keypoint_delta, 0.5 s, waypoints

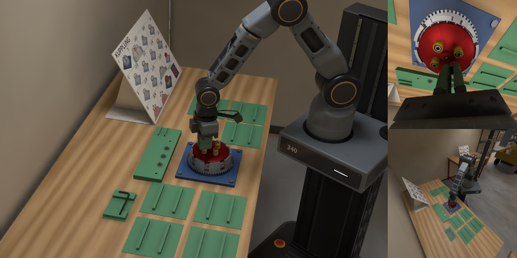R 70 994 1378, 1 100 0, 28 0 -96, 9. Base. Camera 1088, 2 56 83, 100 -4 0

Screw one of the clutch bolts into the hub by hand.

R500500500496500512504500487 B500500500
